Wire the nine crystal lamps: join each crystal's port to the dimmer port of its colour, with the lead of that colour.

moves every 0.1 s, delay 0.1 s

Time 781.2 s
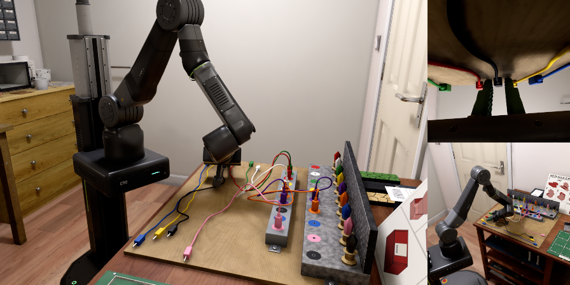C517 R509597504508556583400500510017e477481491

R499500500500500500483
hold
hold
hold
hold
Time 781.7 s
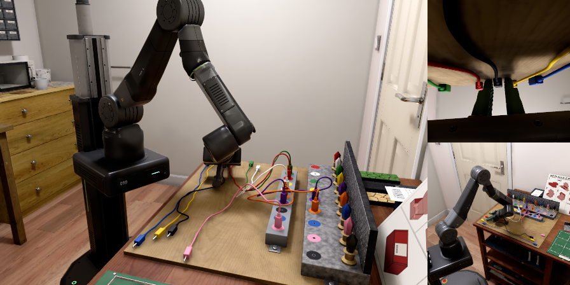C517 R509597504508556583400500510011e477482491

hold
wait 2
R500495498499501500500
R501488495498501501500
R503478489494502503500
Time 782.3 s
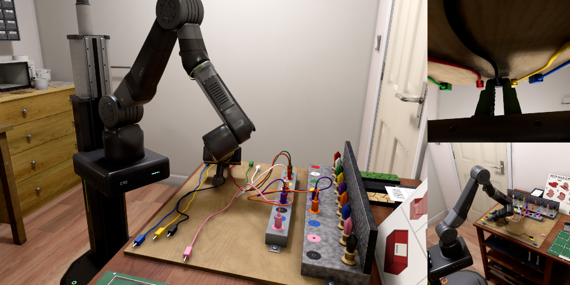C517 R509596503509556582401500511011e476481491

R504470483489503504500
R504466477486505506500
R504467472484505507500
R505472467484505507500
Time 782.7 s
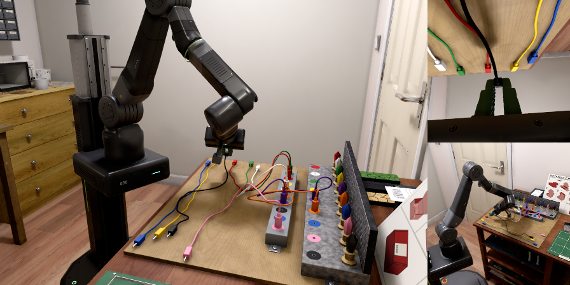C517 R511583494508570571402495517011e468472498

R505477463484506507500
R504482461484506507500
R503486460484505507500
R503489460484505507500
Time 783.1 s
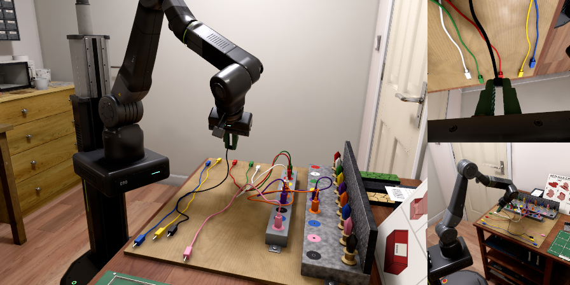C517 R513574478505586552404489527011e462466503

R504490460483505507500
R504490460483505507500
R504491460484506507500
R504491460484506507500
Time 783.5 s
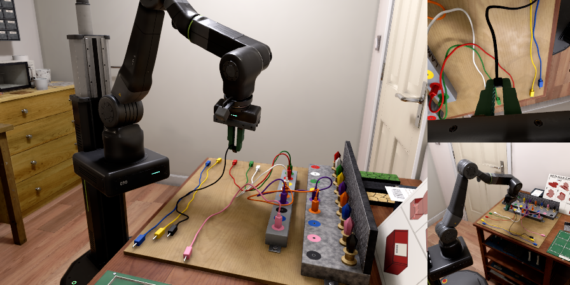C517 R515569460498596529408487537011e462466503

R504491461483505507500
R504491461483505507500
R504492461484505507500
R508493461484505507500
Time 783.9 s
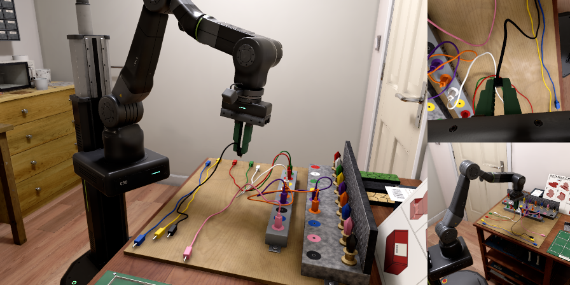C517 R517565442489599506413488548011e466469502

R513494462483505507500
R520496467483506507500
R527498472484506507500
R534502477484505507500
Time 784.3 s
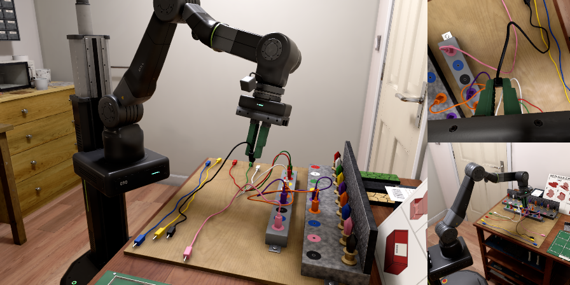C517 R524563426478596483419491558011e474475498

R536507483484505507500
R529520490483505507500
R519532495484505507500
R509538498490503504500
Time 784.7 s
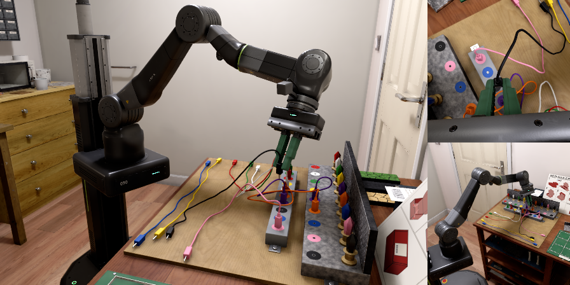C517 R538569419465586463425498566011e489489496

R502538500496501501500
R498529501499500500500
R498518501
R499508500
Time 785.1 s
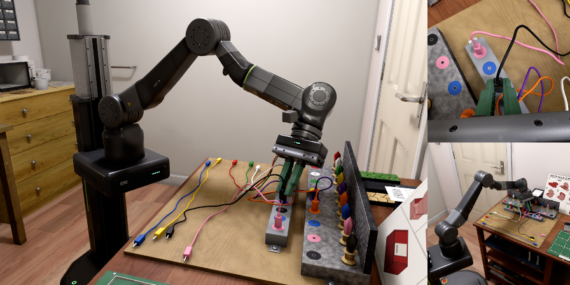C517 R540583419462583458426500568011e495497495

R499502500
hold
hold
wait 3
R499501500
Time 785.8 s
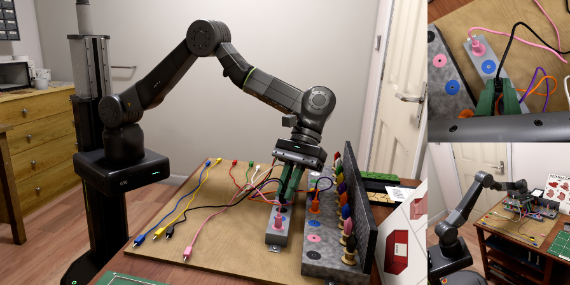C517 R540585419462583459426500567011e496498495

R499503500
R499504500
R499505500
R499507500
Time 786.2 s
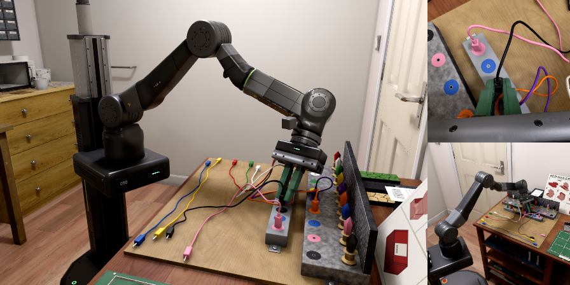C517 R540586419462583459426500567011e496499494

hold
R499503500
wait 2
R499504500
R499508500
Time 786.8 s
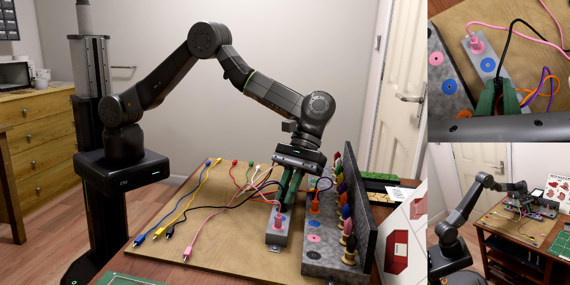C517 R540588419462583459426500567011e497500494

R499510500
R499511500501500499500
R499509501
R499511501501500498500
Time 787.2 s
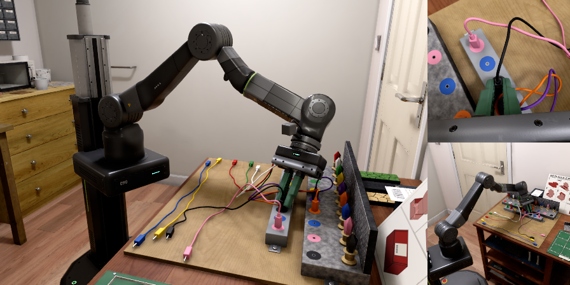C517 R540589419462583459426500567011e497501494

hold
R499510500
R499505500501500500500
R499500500500500501500
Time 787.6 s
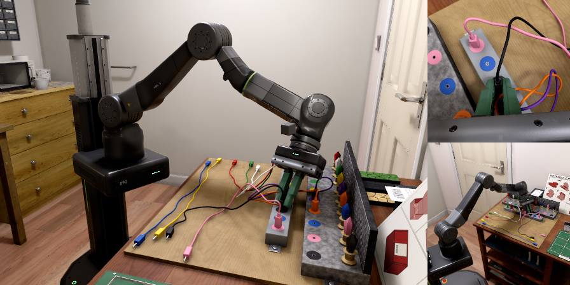C517 R540589419463583458426500567011e497501494

R499499500
hold
hold
R499499500499500500510
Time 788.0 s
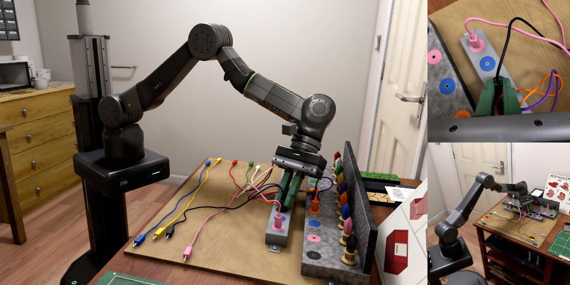C517 R540589419462583459426499567011e497501494

R499499500499501500506
hold
hold
hold
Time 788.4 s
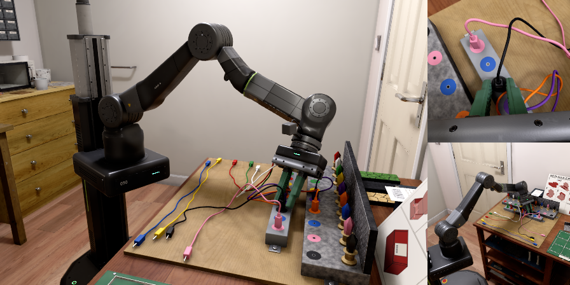C517 R540589419462583459427500568020e497501494

hold
hold
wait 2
R500493502
R502485504500499500500
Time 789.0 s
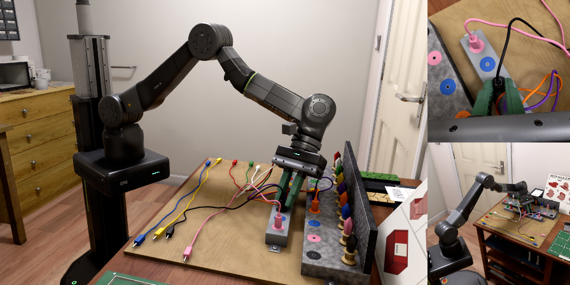C517 R540589419461583459427500568016e497501494

R503475505501496501500
R504469506503493503500
R505467506505489505500
R504469506507486507500
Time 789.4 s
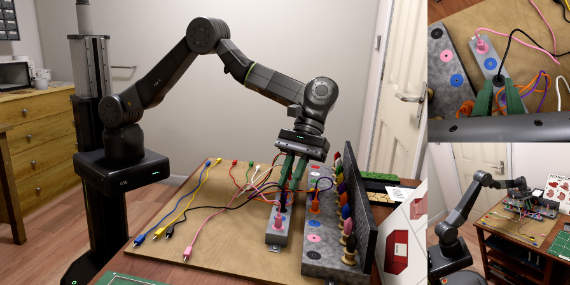C517 R542578421462583458421495562017e496497497

R503474505507485508500
R502482504508483509500
R501491502510478511500
R499497500512473514500
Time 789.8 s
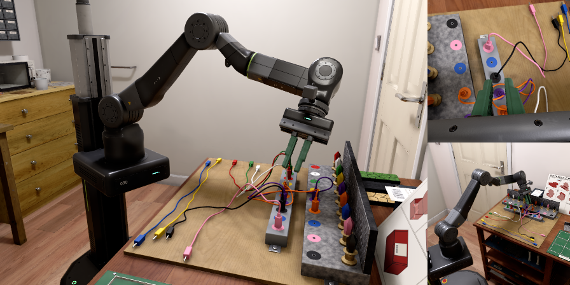C517 R544569423462583459410478538017e494494499

R499499500515466517500
R499499500518461520500
R499499501519459521500
R499500500519458521500
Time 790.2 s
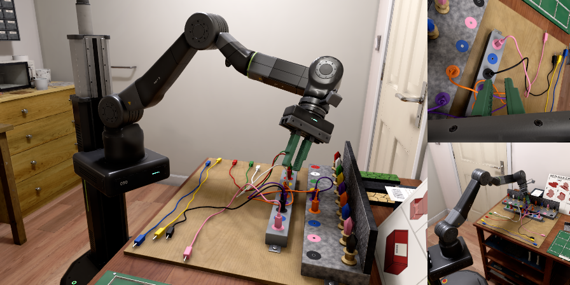C517 R543568423462583459415451482017e494494499

R499500500519458521500
R498499500519459521500
R498499500519459521500
R499499500519459520500
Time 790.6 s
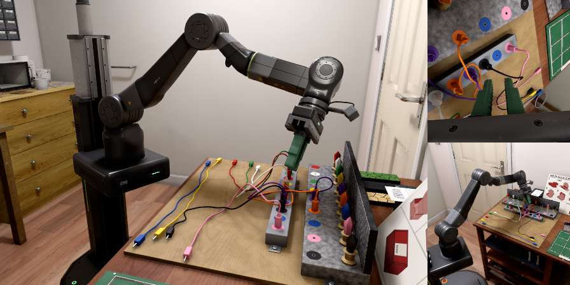C517 R543569423462583459463445425017e495494499

R499499500517463518500
R497499500514469516500
R489501500508476514500
R478503498503481511500
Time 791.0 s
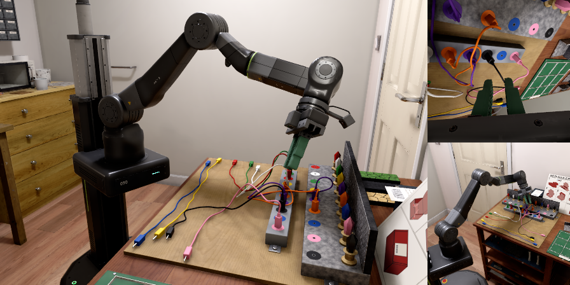C517 R543569423462582458520463409017e494494499

R465505497501483510500
R455507495501484510500
R451508494500485510500
R450509494500485510500
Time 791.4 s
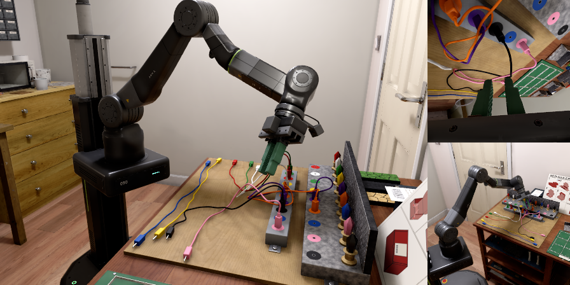C517 R527572421461577450547470417017e487485500

R451509495501484510500
R451508495501484510500
R451508495500484510500
R452510495500484510500
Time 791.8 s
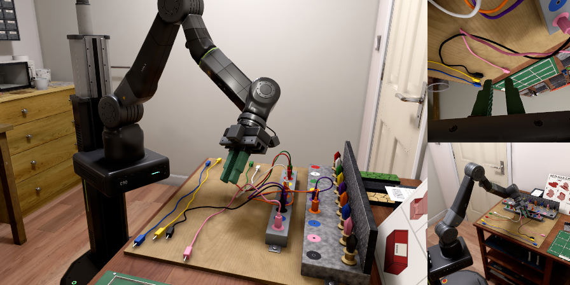C517 R506576419463571441570480431017e476476500

R453512493501484510500
R454515491500485510500
R457521489500486509500
R462524488501487508500
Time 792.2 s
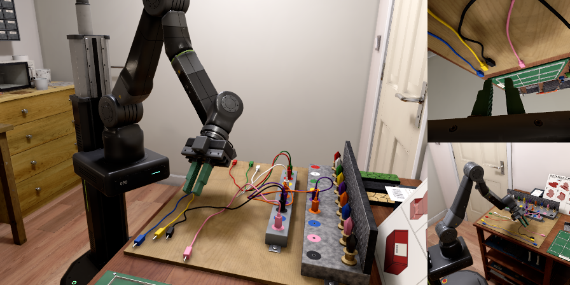C517 R485582415467566433586492450017e467472496

R472522490501490506500
R482516493500493504500
R492508497500496502500
R497502500
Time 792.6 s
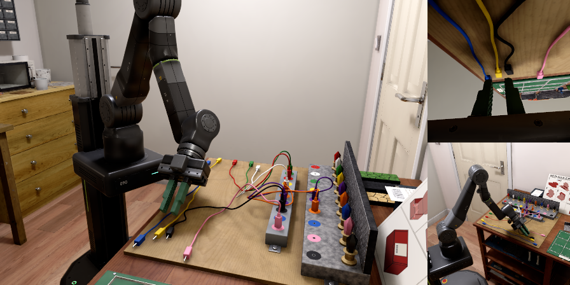C517 R475591411471565429593500462017e462474487

hold
hold
R498499497
R497500493
R495501489
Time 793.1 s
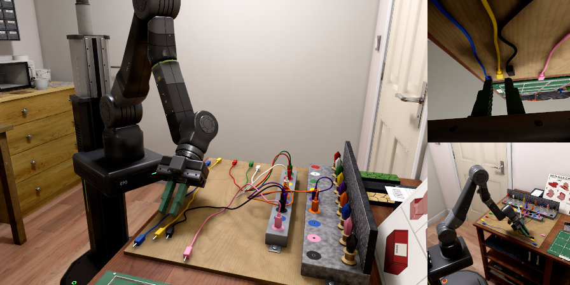C517 R474591411472565429593500463017e462474486

R494502488
R494502487
R494502486499500500500
R494502487
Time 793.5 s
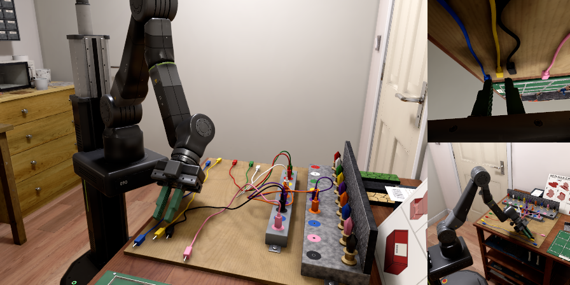C517 R472592405471565429593500463017e460476483

R494503488
R496505490
R497508493
R499508501
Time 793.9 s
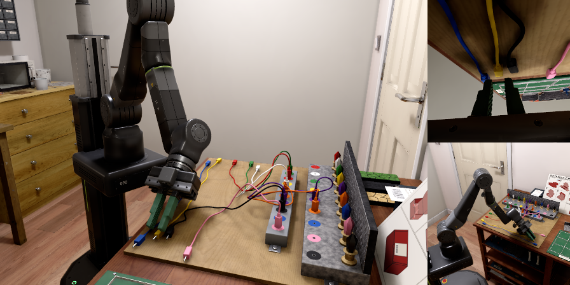C517 R470594400471564429593500463017e459478478

R502507508
R504504510
R503503509
R502504507501500500484
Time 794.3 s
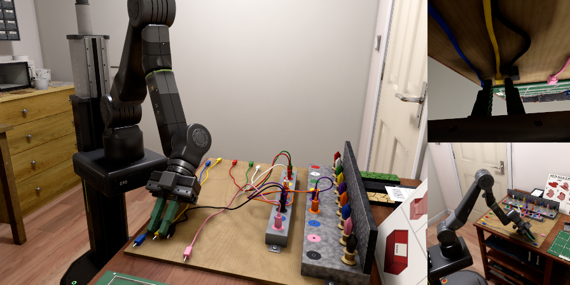C517 R470596401471564428593500463016e460480477

hold
hold
hold
R501503505502499501500
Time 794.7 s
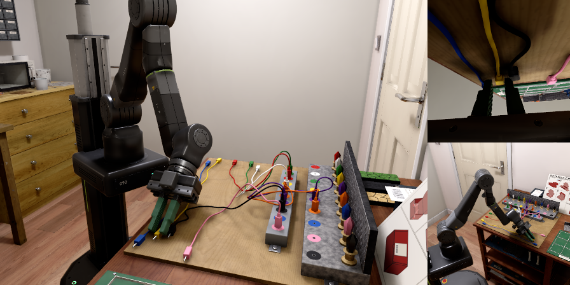C517 R471596401471563428592499462017e461480478

hold
hold
hold
R499503502
R498502499
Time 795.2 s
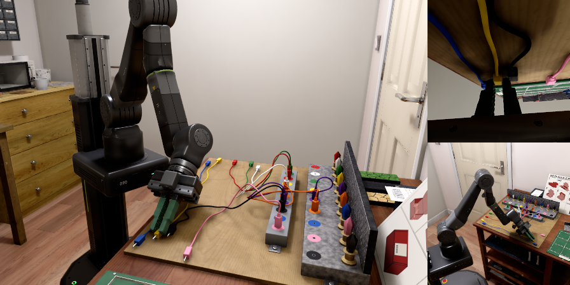C517 R471596402471563428593499462010e461480478

R497502496
R496501493
R496500492
R496499492
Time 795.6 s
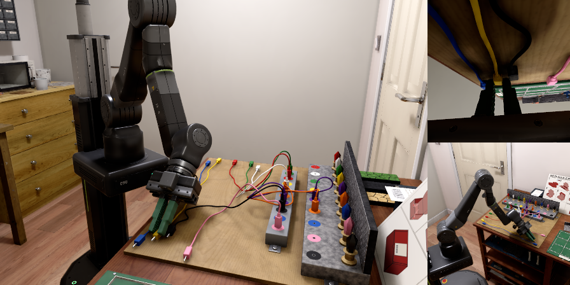C517 R470596400471564429593501463010e460480477

R497499495
hold
hold
R500499501
hold
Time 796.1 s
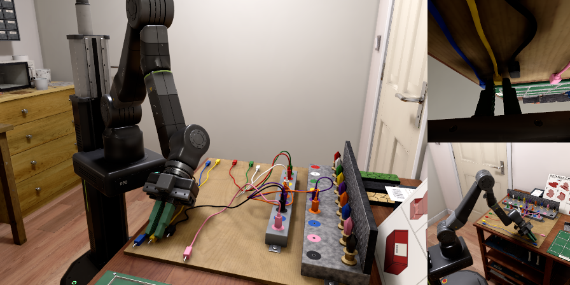C517 R469596398471564429593500463010e459480476

hold
R500499501
R501499501
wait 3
R499500501500500500510
R499500501500500500505
R500499501
hold
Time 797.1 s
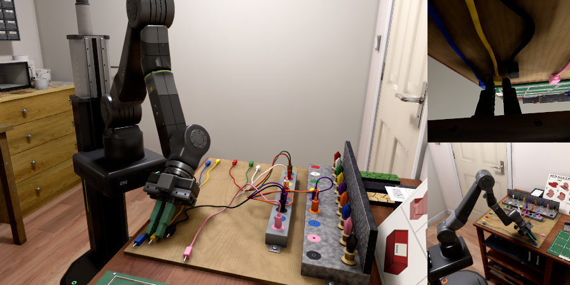C517 R470596398471564429593501463010e459480476

hold
hold
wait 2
R500501502
R500502503
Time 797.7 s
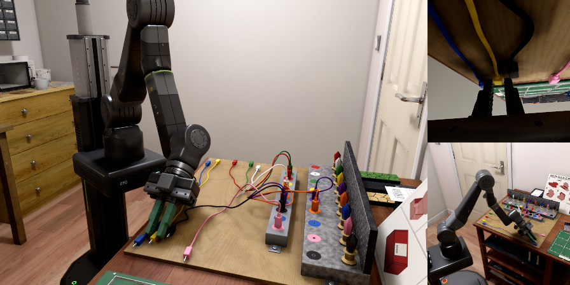C517 R470596398471564429593500463015e459480476

R501502504
R501501504
hold
hold
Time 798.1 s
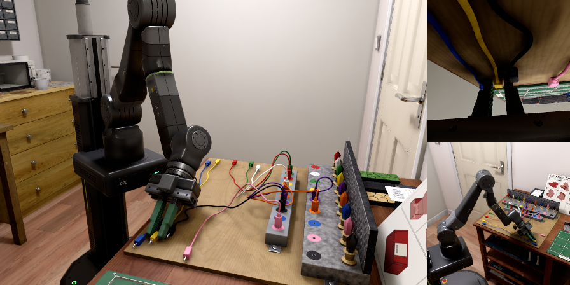C517 R470597399471564429593501463015e460481476

R499500501500500500485
hold
hold
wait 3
R502494503
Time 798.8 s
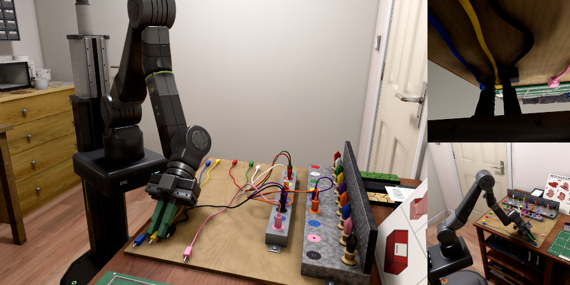C517 R470597399471564429593501463011e460481476

R505487505502500499500
R510475509507499498500
R515467513512498497500
R521463520515498496500
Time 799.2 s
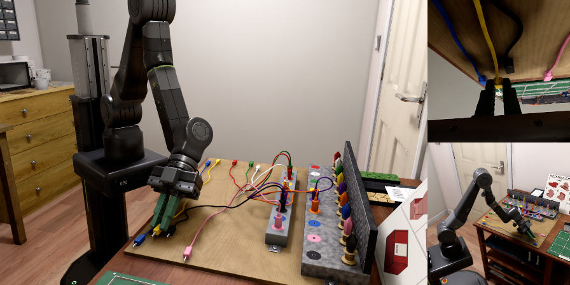C517 R472592401472568432593501463011e459476481

R526465526518498496500
R530472531519498496500
R531479534519498496500
R532485536519497496500
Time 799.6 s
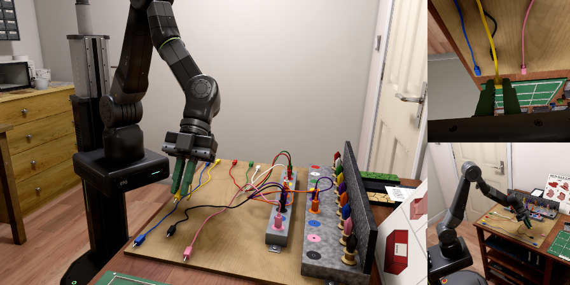C517 R483577411480584450594503467011e457467496

R532488537519497495500
R531489536519498495500
R531489536519498496500
R531490536520498496500
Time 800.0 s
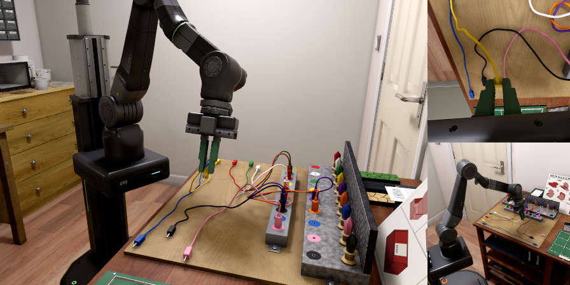C517 R498571427488596474596505472011e458465503

R531491535520498495500
R530491534519498495500
R530490534519498496500
R531491534519498496500
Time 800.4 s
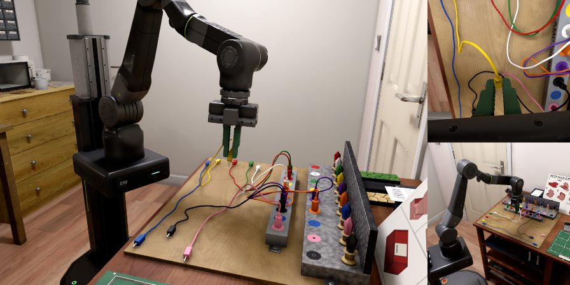C517 R512567442495600502597505478011e461466503

R533493532519498496500
R537495525519498496500
R541496517519498496500
R544500507519498496500
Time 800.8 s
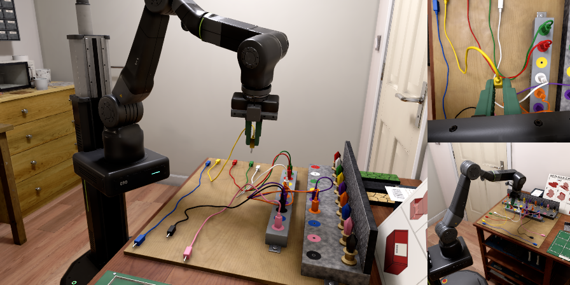C517 R528563455501596529598504483011e468471500

R544506498519498496500
R537519493519498496500
R526533492518499496500
R512541494512500497500
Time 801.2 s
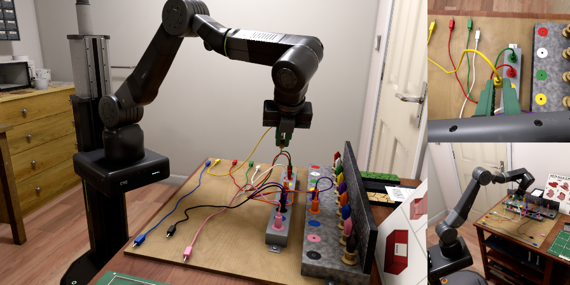C517 R547566456505583555599502488011e482488488

R502542497506500499500
R498532500
R499521500
R499509500
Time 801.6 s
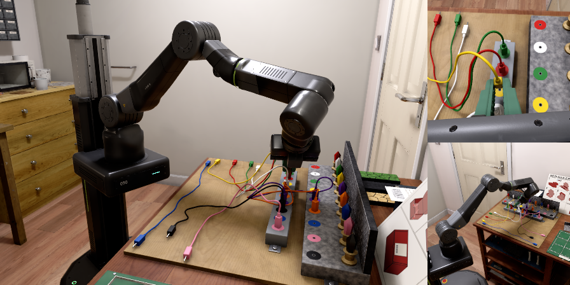C517 R550582454507576565599500489011e488500481

R499503500
hold
hold
R499501500500500499500
R498502499
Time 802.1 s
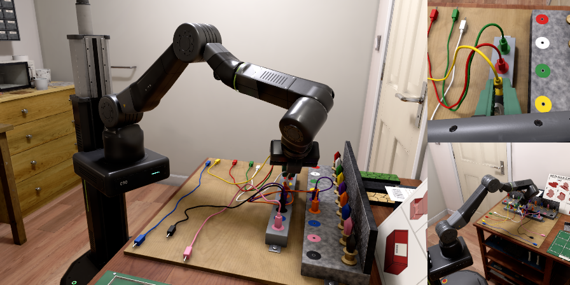C517 R550585454507576564599501489011e489501480

R498503499
R499505500
R500507501
R499508501
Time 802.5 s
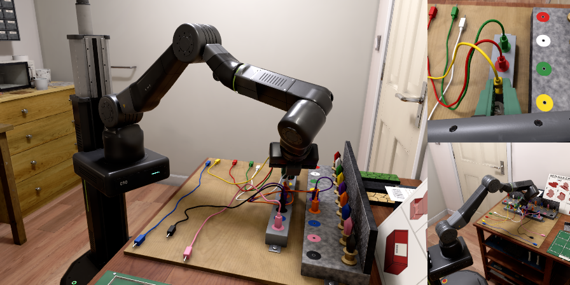C517 R550586454508576564599500489011e489502480

R499506500
R499503500
hold
hold
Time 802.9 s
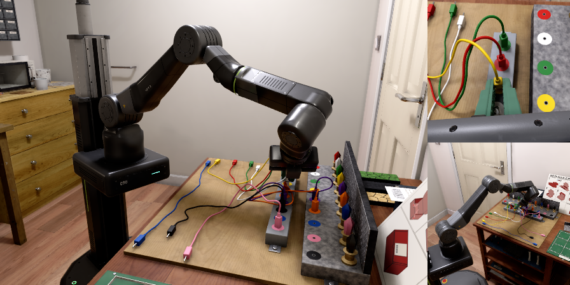C517 R550588454507576564599500489011e489503479

R499505500
R499508500
R499510500499500500500
R499510500498500500500
R499511500
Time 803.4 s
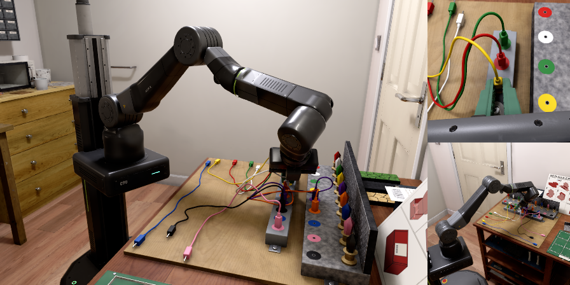C517 R550589454507576564599500489011e489503479

R499513500498500500500
hold
hold
R499508500499500501500
R499503500500500501500
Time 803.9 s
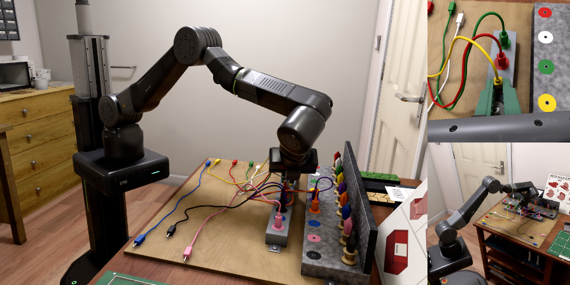C517 R550589454508576564599499489011e490504479

R499502500
hold
hold
R499499500500500500500
hold
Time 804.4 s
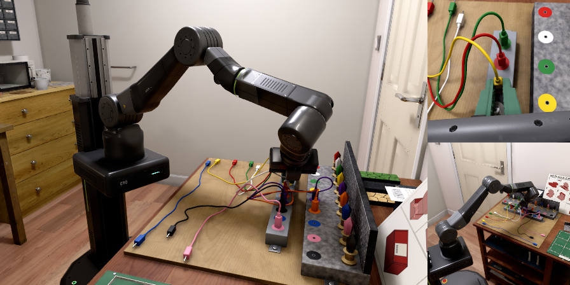C517 R550589454507576565599500489011e490504479

hold
hold
R499499500
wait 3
R499499500500500500510
R499499500500500500506
hold
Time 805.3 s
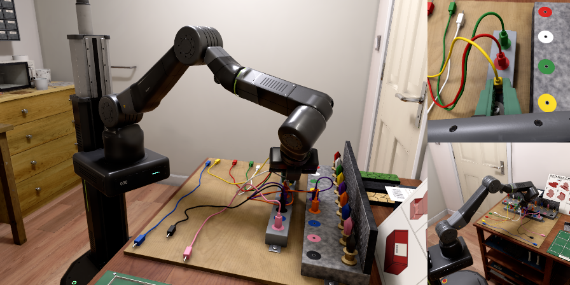C517 R550589454507576564599500489011e489503479

hold
hold
hold
hold
